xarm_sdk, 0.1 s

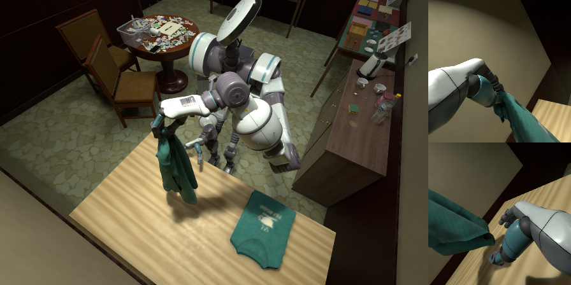R 521 -7 929, 87 46 -20, 47 -88 0, 90, tips 21 3 153, 30 113 155, 6 113 154. L 720 62 1503, 39 -32 -87, -66 56 -50, 0, tips 12 -51 152, 31 -59 153, 8 -69 157. Base. Camera 985 370 2012, -51 -24 -83, -49 87 5
right.set_servo_cartesian([521.0, -7.3, 929.0, 179.9, -78.6, 28.2])
right.set_gripper_position(640)
right.move_thumb(21.3, 3.0, 153.1)
right.move_index(29.8, 113.0, 154.7)
right.move_middle(5.6, 113.1, 154.3)
left.set_servo_cartesian([719.9, 61.7, 1502.6, -149.9, 0.2, -129.9])
left.set_gripper_position(0)
left.move_thumb(11.6, -50.8, 152.0)
left.move_index(30.5, -58.6, 152.9)
left.move_middle(7.6, -68.6, 156.6)
base.move(0.0, 0.0, 0.0)

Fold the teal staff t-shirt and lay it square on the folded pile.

right.set_servo_cartesian([526.0, -7.2, 925.6, 179.2, -78.8, 28.9])
right.set_gripper_position(603)
right.move_thumb(21.4, 6.5, 153.1)
right.move_index(29.8, 110.5, 154.7)
right.move_middle(5.6, 111.7, 154.3)
left.set_servo_cartesian([719.4, 61.6, 1502.7, -150.0, 0.2, -129.9])
left.move_thumb(26.2, -89.6, 133.1)
left.move_index(28.2, -39.4, 142.2)
left.move_middle(7.1, -51.3, 147.4)
base.move(0.1, 0.0, 0.0)
